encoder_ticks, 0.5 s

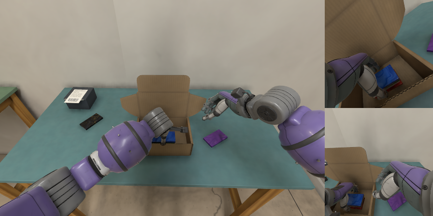R joints 35 49 -29 116 46 -61 67, 481 -153 202, 12 58 -81, 98 -21 0, 26, tips 15 26 125, 21 68 125, 4 67 125, -13 68 122. L joints 46 11 -54 86 8 -77 53, 503 -4 49, 0 -1 -100, -100 1 0, 68, tips 15 -5 124, 21 -88 126, 4 -88 126, -12 -90 121. Torso joints 538. Base. Head 0 42. Camera 89 0 580, 74 0 -67, 0 -100 0
2444,2600,1723,3371,2569,1350,2806,26,15,26,125,21,68,125,4,67,125,-13,68,122,2566,2177,1430,3026,2136,1173,2652,68,15,-5,124,21,-88,126,4,-88,126,-12,-90,121,538,0,0,2048,2048,2526

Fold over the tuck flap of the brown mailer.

2410,2621,1772,3261,2706,1497,2707,26,15,25,125,21,68,125,4,67,125,-13,68,122,2591,2180,1451,3088,2158,1099,2637,69,15,-4,124,21,-88,126,4,-89,126,-12,-89,122,538,0,0,2048,2047,2526
